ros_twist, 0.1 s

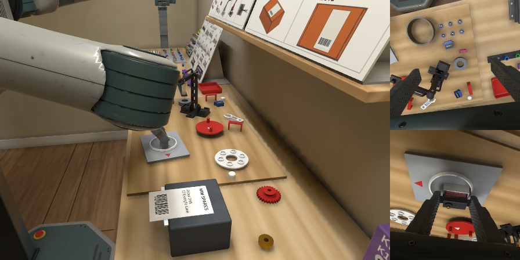R 495 6 50, 52 11 -85, -22 98 0, 53. L 515 311 262, 0 0 -100, 0 100 0, 128. Camera 522 -689 433, 9 88 -47, 99 -10 0

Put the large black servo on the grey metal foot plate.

right_twist: {linear: {x: -0.001, y: -0.001, z: -0.010}, angular: {x: 0.00, y: 0.00, z: 0.00}}
right_gripper: {position: 0.041}
left_twist: {linear: {x: 0.000, y: 0.000, z: 0.000}, angular: {x: 0.00, y: 0.00, z: 0.00}}
left_gripper: {position: 0.128}
